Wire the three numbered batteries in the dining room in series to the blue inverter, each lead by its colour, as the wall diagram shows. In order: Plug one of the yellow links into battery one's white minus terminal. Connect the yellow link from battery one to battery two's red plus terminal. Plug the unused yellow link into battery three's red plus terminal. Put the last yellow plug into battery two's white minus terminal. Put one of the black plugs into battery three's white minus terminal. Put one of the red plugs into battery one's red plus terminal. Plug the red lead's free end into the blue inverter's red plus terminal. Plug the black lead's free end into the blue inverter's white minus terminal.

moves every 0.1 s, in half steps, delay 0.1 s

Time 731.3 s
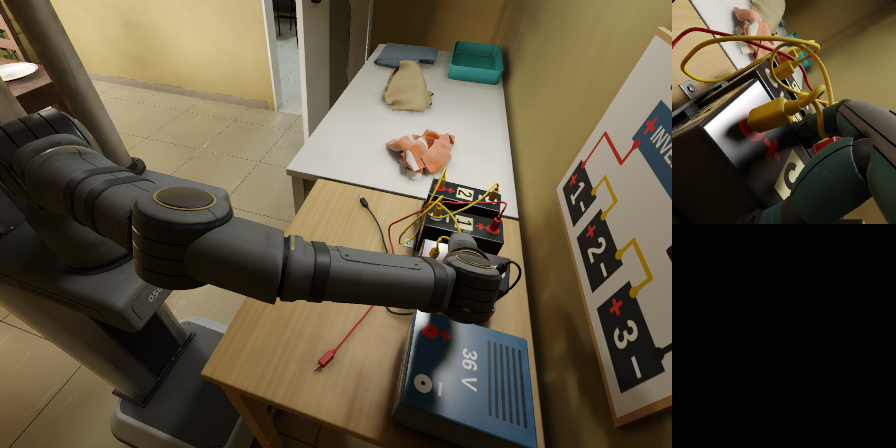C545 R555612338528593523527469591067t513503604i518587605m504579606e461559306

Rm500495500
Rt500501500m500499500
Rt501515500i500490502m500496499
Rt502534495i499478503m500490498
Rt504549486i499466501m500483497
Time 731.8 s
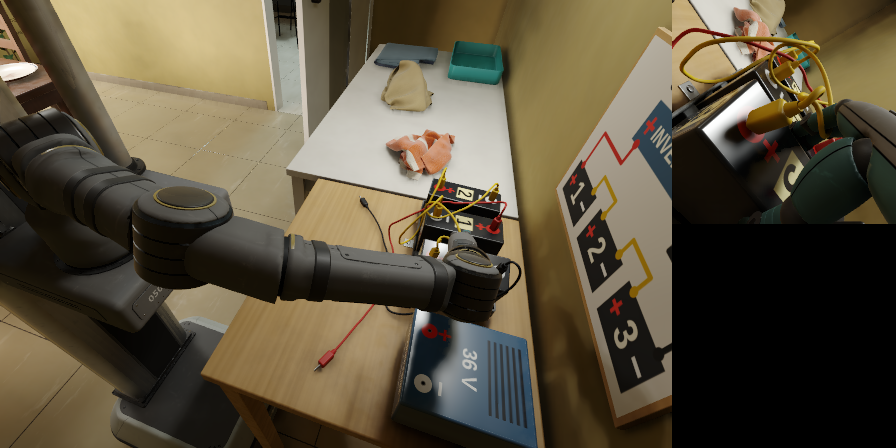C545 R555612339528593523527469591066t513502604i518585605m504577605e461559306

Rt504550484i499468498m500481497
Rt504549483i499469497m500481497
R500498500500500500500t504550482m500480496
Rt505552481i500469495m500478496
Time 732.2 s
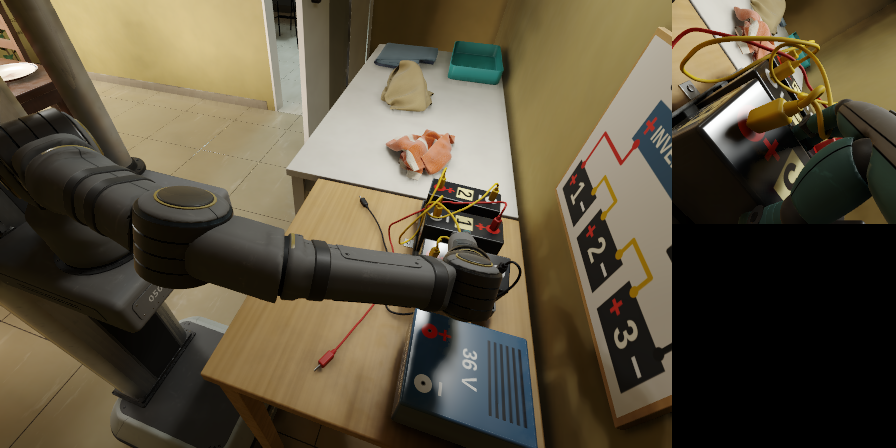C545 R555612339528593523527470591058t513505605i517576607m504576605e462559306

Rt505552480i500468494m500477496
hold
Rt505553479i500467494m500476495
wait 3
R500496500t505554478i499466493m501474495
hold
hold
R497494496500502500500
R496494495498502499500
R495492493496504500500
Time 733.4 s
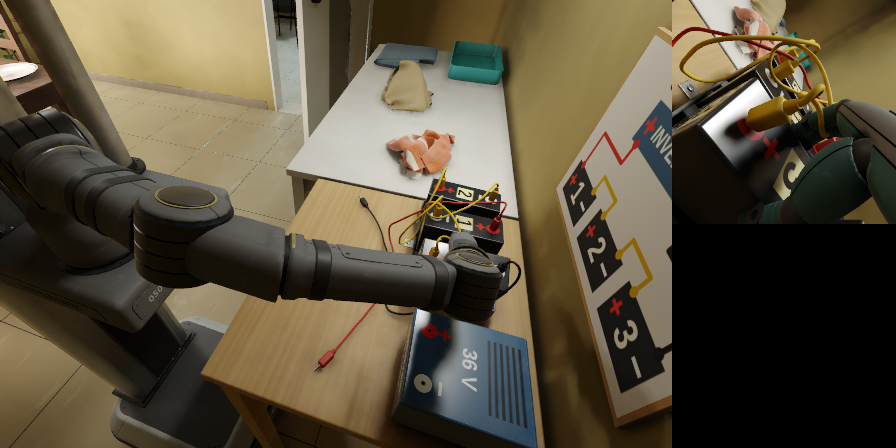C545 R555612339528593523527470591058t514505605i518576606m504576605e462559306

R493490492493506501500
R495490493490506502500
R497490496490504502500
R498490499487502502500
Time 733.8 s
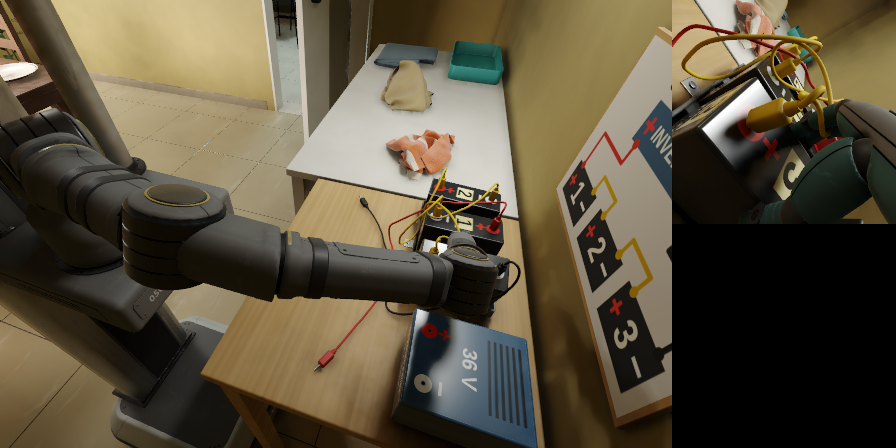C545 R555612338528594519529473592058t513506605i518576606m505576605e460557304

R500492504487502502500
R500492504490502502500
R499492502493502501500
hold
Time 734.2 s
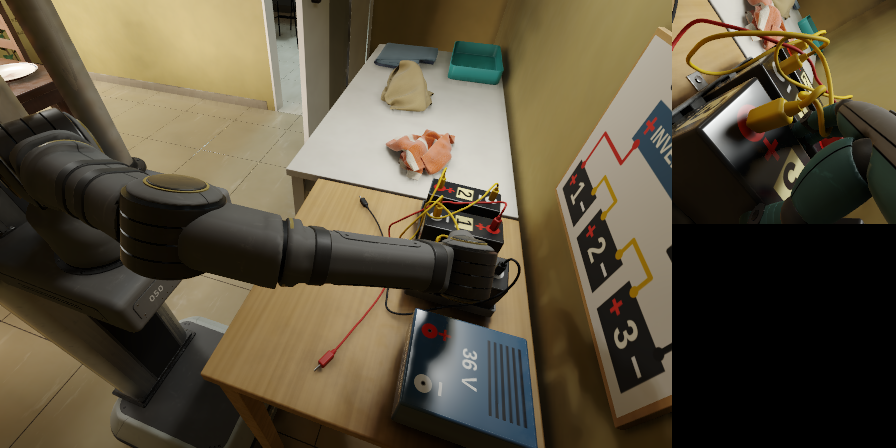C545 R555612339527596513530479593058t513505605i519576606m505576605e461554305

R498492499497500501500
hold
hold
hold
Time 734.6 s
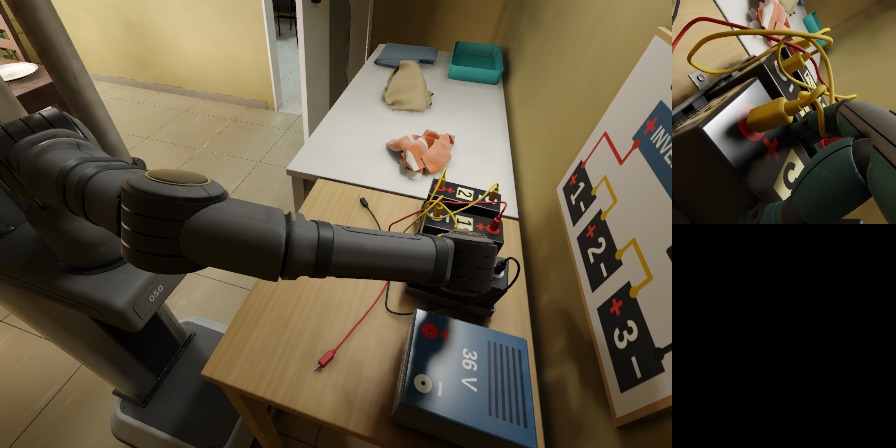C545 R555612339526596510530482593058t513506605i518576605m505576605e461553306

R498492499500500500500
R500492500497500501500
R500492504492500502500
R501494507490500502500
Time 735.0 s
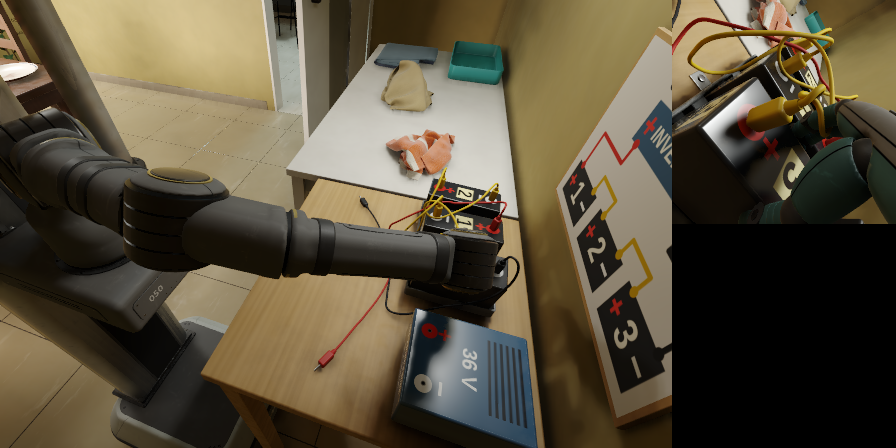C545 R555612339525596509530483594058t514506605i518576605m505576605e461553306

R501494507489500503500
R501494507489500503500
R501496507487500502500
R502496510487500502500
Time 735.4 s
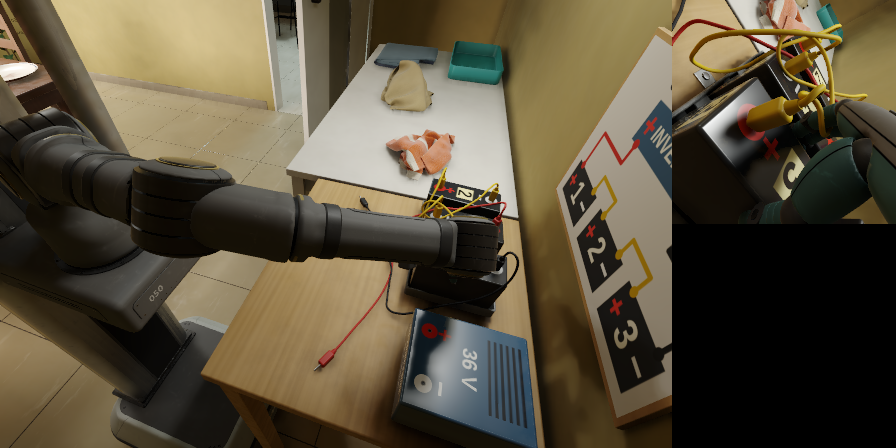C545 R555612341523597503530490595058t514506605i518576605m505576605e463552309

R500498509487498502500
R502498510489498503500
R501498507489498503500
R500498504492500502500
